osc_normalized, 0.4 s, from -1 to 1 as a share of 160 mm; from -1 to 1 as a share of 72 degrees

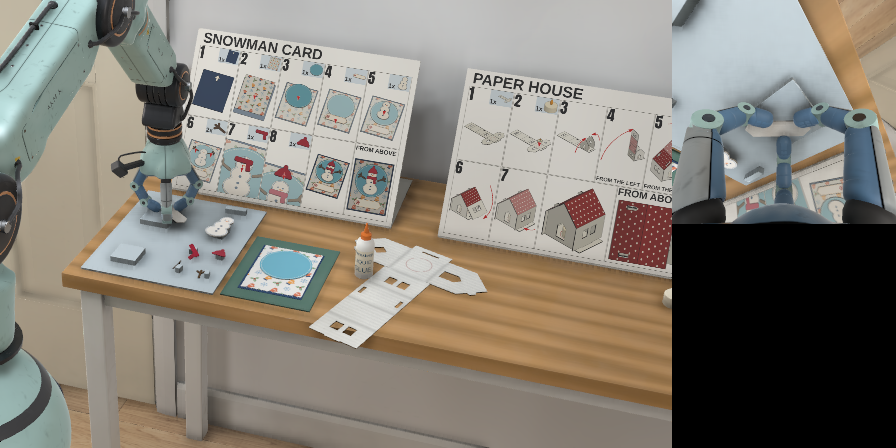R 547 211 13, 1 0 -100, 73 68 1, 27, tips 0 -22 132, 19 10 132, -19 11 132. Base. Camera -719 -980 1014, 72 47 -50, 57 -82 5

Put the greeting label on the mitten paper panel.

[-0.076, -0.016, 0.112, -0.001, 0.000, 0.045, 0.82, 0.000, 0.000, 0.000, 0.000, 0.000, 0.000, 0.000, 0.000, 0.000, 0.000, 0.000, 0.000]
